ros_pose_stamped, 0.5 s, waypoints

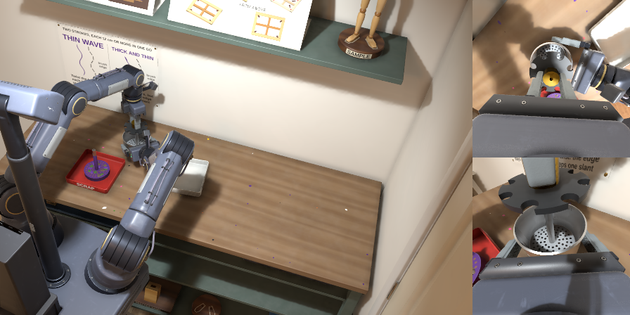R 625 121 44, 57 72 -40, 78 -62 0, 107. L 626 125 152, 0 0 -100, -54 -84 0, 31. Base. Camera -615 -737 1520, 66 23 -72, 41 -91 8
right_pose: {position: {x: 0.6250, y: 0.1207, z: 0.0439}, orientation: {x: -0.755, y: -0.362, z: -0.492, w: 0.238}}
right_gripper: {position: 0.1074}
left_pose: {position: {x: 0.6261, y: 0.1247, z: 0.1520}, orientation: {x: -0.960, y: 0.280, z: 0.000, w: 0.000}}
left_gripper: {position: 0.0309}
base: {forward: 0.0000, left: 0.0000, turn_left: 0.000}

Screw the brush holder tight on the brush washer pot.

right_pose: {position: {x: 0.6251, y: 0.1208, z: 0.0439}, orientation: {x: -0.757, y: -0.362, z: -0.489, w: 0.237}}
right_gripper: {position: 0.0975}
left_pose: {position: {x: 0.6260, y: 0.1243, z: 0.1513}, orientation: {x: -0.683, y: 0.730, z: 0.000, w: 0.001}}
left_gripper: {position: 0.0000}
base: {forward: 0.0001, left: 0.0007, turn_left: -0.001}
